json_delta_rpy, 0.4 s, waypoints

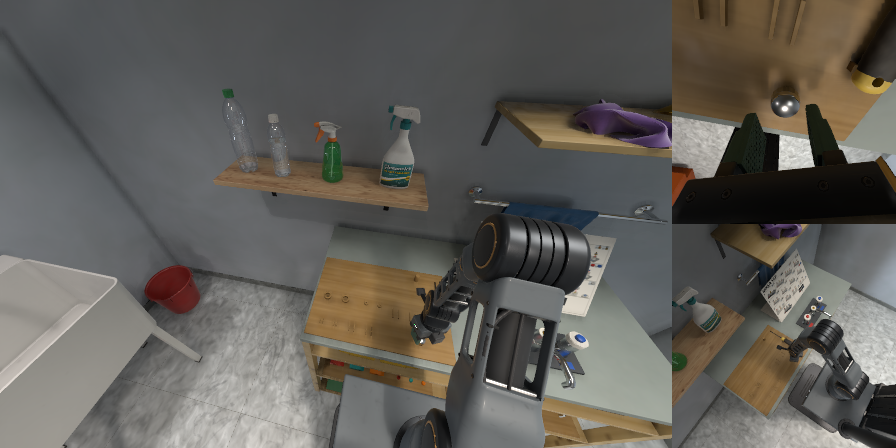R 363 -27 63, 0 0 -100, 43 -90 0, 44. Base. Camera 21 184 808, 72 16 -68, 21 -98 0

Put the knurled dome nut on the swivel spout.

{"arm": {"position": {"x": 3.6, "y": -0.5, "z": -34.1}}}
